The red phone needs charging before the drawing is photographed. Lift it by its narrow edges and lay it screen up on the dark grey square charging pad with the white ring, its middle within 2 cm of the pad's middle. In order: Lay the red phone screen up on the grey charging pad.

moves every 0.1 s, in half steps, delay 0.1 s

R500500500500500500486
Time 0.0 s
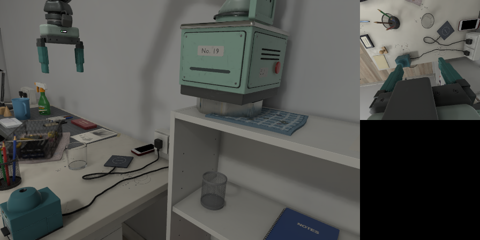C516 R413519433500600500566500575094e467399430

R509514513498492498500
R524536532496478496500
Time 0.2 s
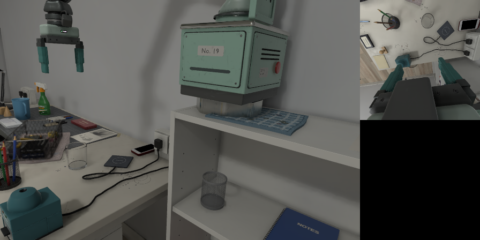C516 R413520434501600500564500577080e466400431

R538556553495464492500
R547566564493456489500
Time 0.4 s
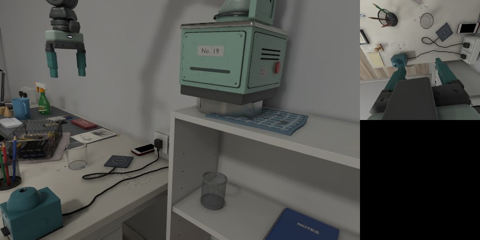C516 R418528441505600498550500587080e465403437

R553572572493452487500
R555574576495450488500
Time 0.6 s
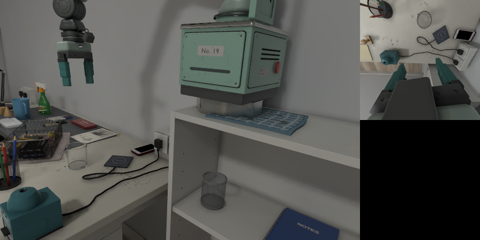C516 R423533447509600496538500592080e464408445

R554574580497450486500
R554570580497450486500
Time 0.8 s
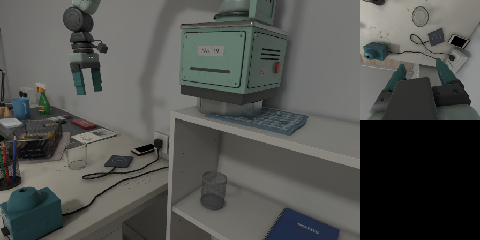C516 R428541455514599497520500598080e463414453

R556568580499450486500
R554568582501452486500
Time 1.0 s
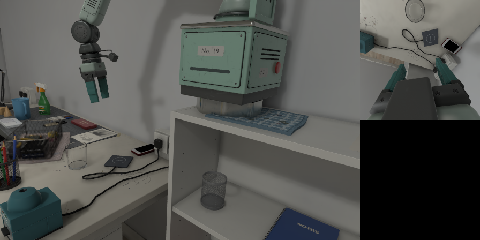C516 R434549464520598499502500600080e463420458

R554570584503450486500
R554570582503450488500
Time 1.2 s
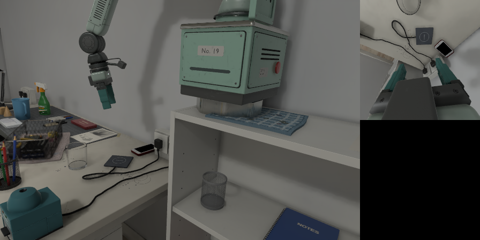C516 R440556473525597504483500599080e462427462

R554572582503450488500
R554576582505450486500
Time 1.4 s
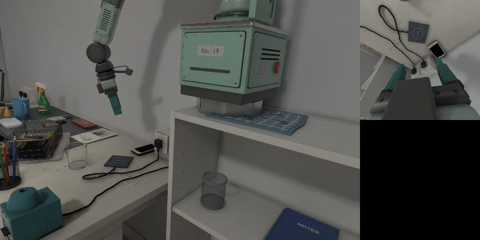C516 R446564482528596510465501594080e462434466

R548574578509452487500
R549576576509450489500
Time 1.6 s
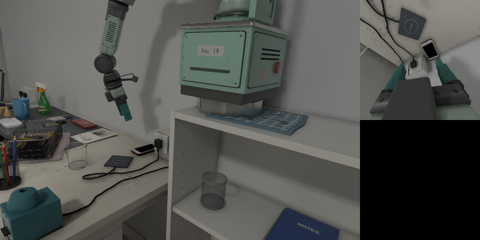C516 R451572490530594517449500586080e462442467

R549584572507456490500
R543586565506472494500
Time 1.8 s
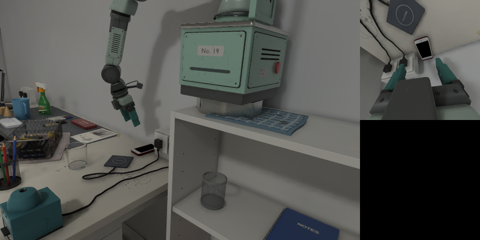C516 R456581498530592525435501576080e463450468

R538584553504486498500
R533576543502494500500
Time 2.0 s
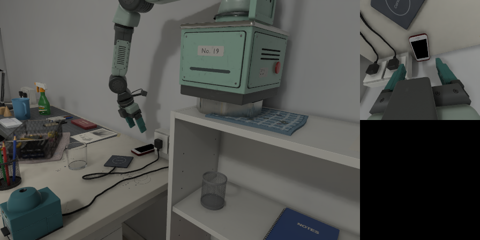C516 R460590504530591528431501572080e464459470

R526566530
R518552521
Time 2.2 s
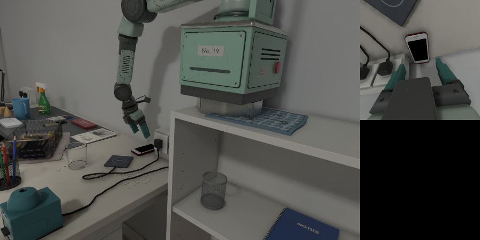C516 R464597507530591528430501571080e467467472

R511532513
R506516506
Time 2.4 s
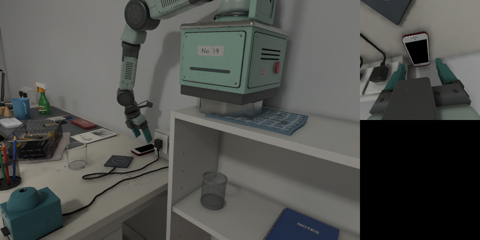C516 R465601509529591528430500571080e469471473

R502506502
hold
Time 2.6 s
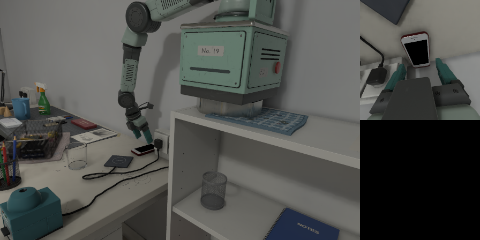C516 R465602509529591528430500571080e469472473

hold
R506522504
R513544511
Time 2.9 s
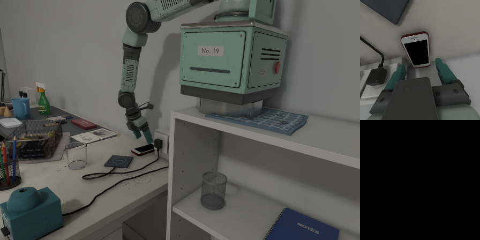C516 R465602509529591528430500571080e470473473

R519552511
R513544511
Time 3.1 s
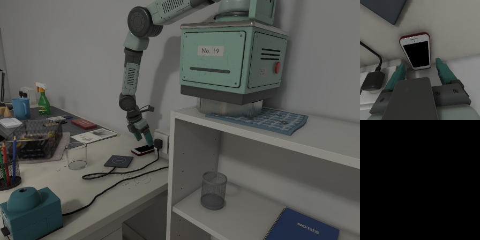C516 R467608511529591528430500571080e473480474

R511536511
R507526509
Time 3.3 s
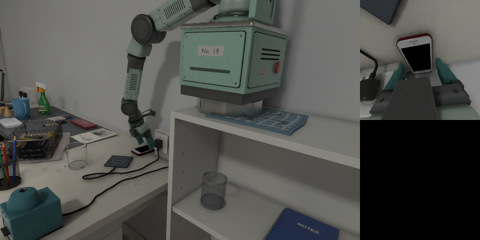C516 R468612512529591528430500571080e475484474

R504514504
hold
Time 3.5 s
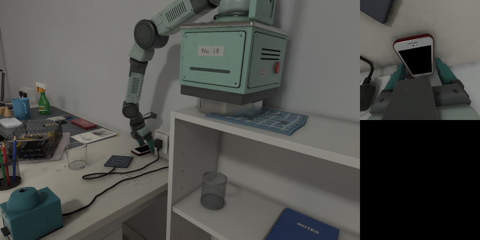C516 R469615513529591528430500571080e477487474

hold
hold
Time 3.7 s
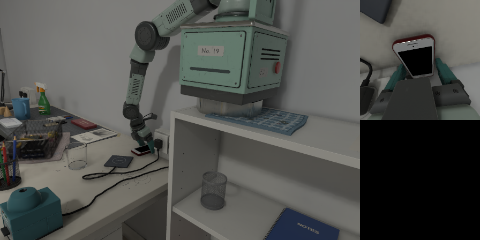C516 R469615513529591528430500571080e477487474

R500500500500500500460
R500500500500502500460
R500500500500502500460
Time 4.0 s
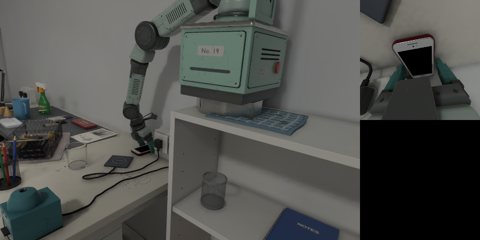C516 R469615513529591528431500572072e477487474

R500500500500500500460
R500500500500500500490
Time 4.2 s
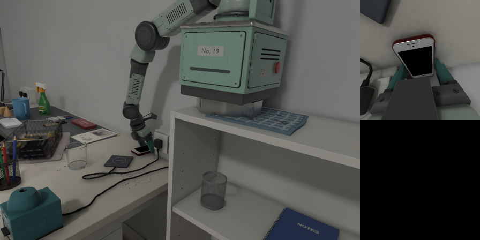C516 R469615513529591528430500572072e477487474

R500500500500500500490
R494490496500500500490
R487472487
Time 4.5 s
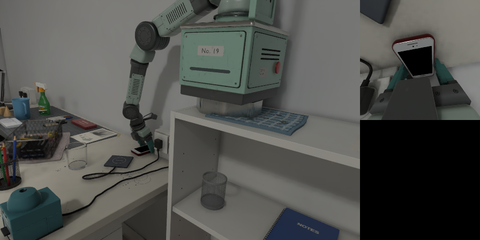C516 R469615513529591528430500572071e476486474

R474454474
R461442455
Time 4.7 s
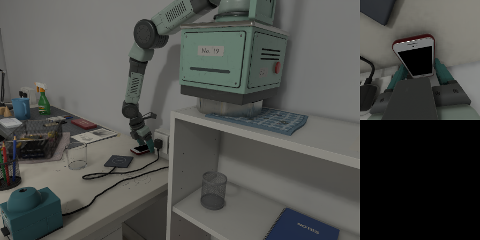C516 R468611511529591528430500572071e473481473

R450446438500504500500
R441458424500510500500
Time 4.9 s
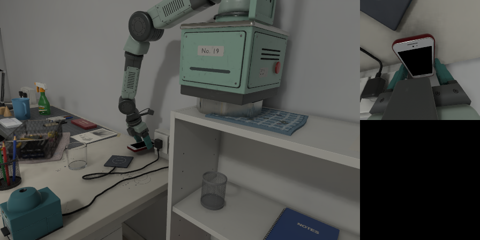C516 R461604504529591528431500572071e468474469

R440476417500516500500
R440490417500516500500
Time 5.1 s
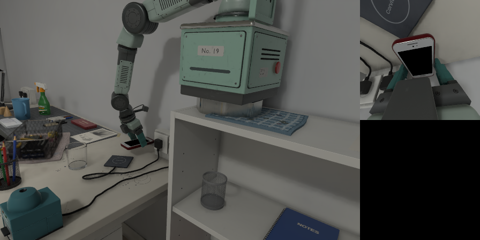C516 R457602497530591527434500575071e465472464

R447502426500514500500
R453514432500512500500
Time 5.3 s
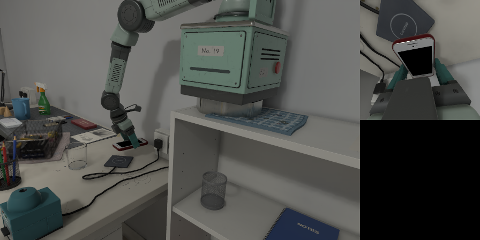C516 R449601487532591525439500579071e463474459

R464524449500510500500
R476530466500506500500
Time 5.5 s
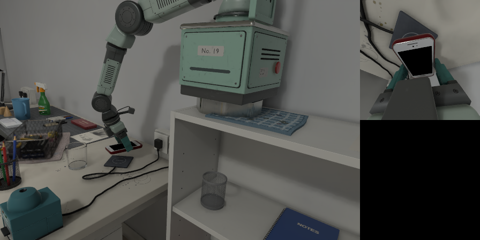C516 R446603482533591524442500581071e464479456

R487524483500504500500
R494512494
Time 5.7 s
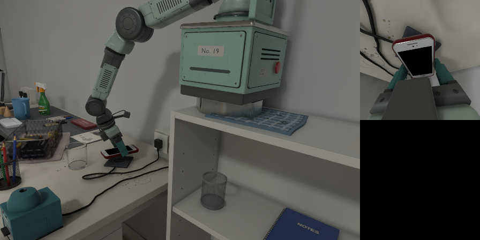C516 R444606479534591523444500583071e466484454

hold
hold
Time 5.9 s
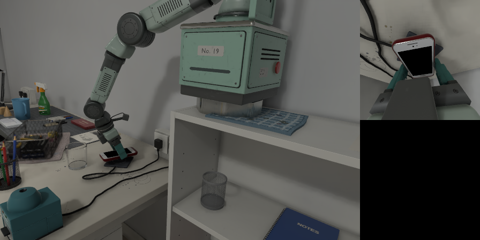C516 R444607478534591523444500583071e466485454

hold
R502512502
R502526502498498500500
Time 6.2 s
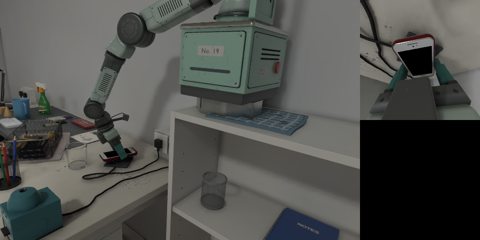C516 R444608479534591523444500583071e466486454

R504528500
R502520500
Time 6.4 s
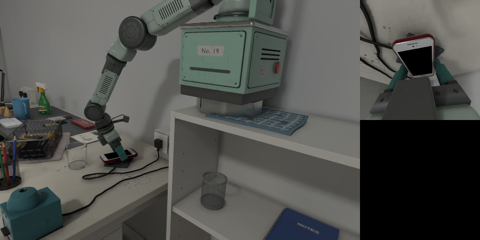C516 R444611479534591523443501582071e469490454

R500510500
hold
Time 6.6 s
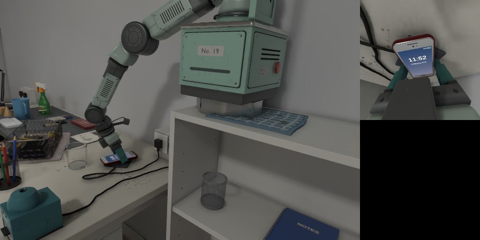C516 R444613479534591523443501582071e470492453

R500500500500500502500
hold
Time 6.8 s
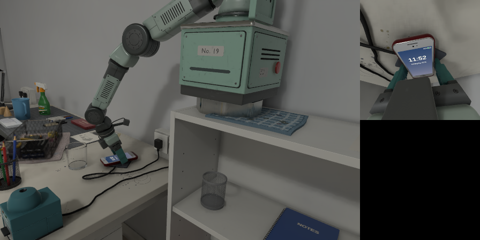C516 R444613479534591523443500582071e469492453

hold
R500502500500500500522
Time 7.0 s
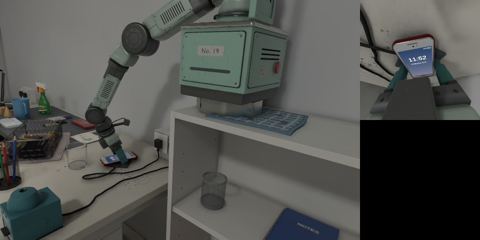C516 R444613479533592523443500582071e469492453

hold
hold
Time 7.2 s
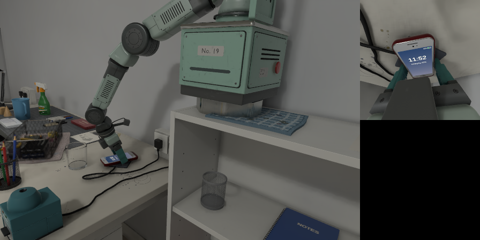C516 R444613479534591523443500582071e470492453

hold
hold
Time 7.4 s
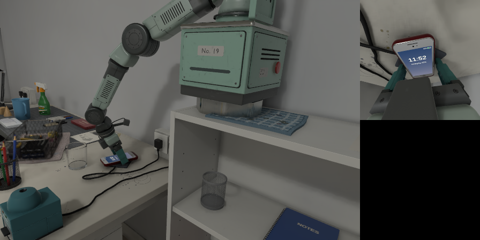C516 R444613479533591523443500582093e470492453

hold
R498498500
R492482495
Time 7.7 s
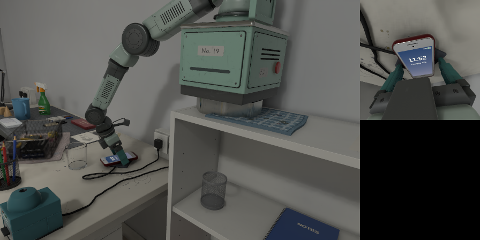C516 R444613479533592523443500582093e470492453

R487462491
R477442486
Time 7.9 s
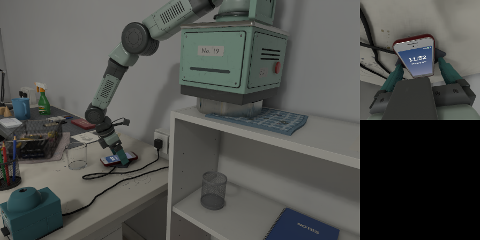C516 R443610478533592523443500582093e467487453

R473430482
R473426482
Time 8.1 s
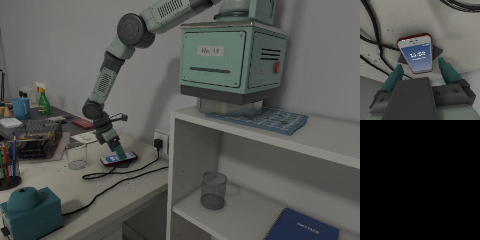C516 R441604476533592523443500582093e463479453

R477432484
R479440486
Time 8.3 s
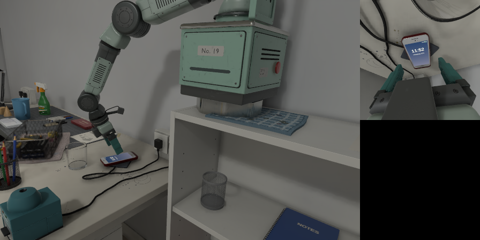C516 R437594474533592523443500582093e460471452

R483454487
R490474493
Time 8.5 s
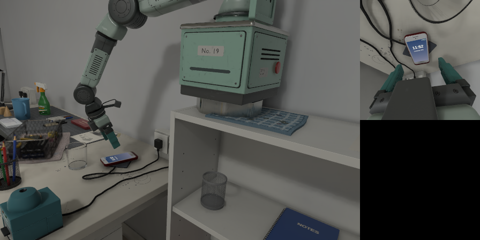C516 R436590473533592523443500582093e459466452

R498492498
hold
